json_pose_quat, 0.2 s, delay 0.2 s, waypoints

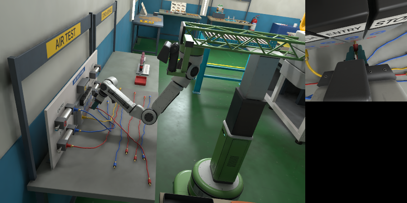R 903 -42 91, 49 -1 -87, -1 -100 0, 14. Base. Camera 546 1331 953, -2 -87 -49, -99 -4 12
{"arm": {"position": [0.903, -0.042, 0.091], "rotation": [0.002, 0.968, -0.004, 0.251], "gripper": 0.014}, "base": [0.000, 0.000, 0.000]}

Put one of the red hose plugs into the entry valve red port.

{"arm": {"position": [0.917, -0.043, 0.092], "rotation": [0.001, 0.966, -0.005, 0.257], "gripper": 0.000}}
